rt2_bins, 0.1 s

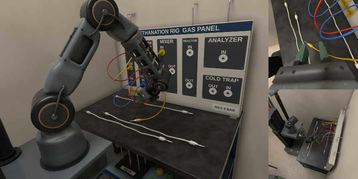R 477 -44 147, 26 71 -66, 96 -24 12, 32. Base. Camera -157 -483 485, 74 57 -35, 58 -81 -10

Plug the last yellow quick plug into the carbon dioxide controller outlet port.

0 127 127 119 131 131 142 167 128 128 128
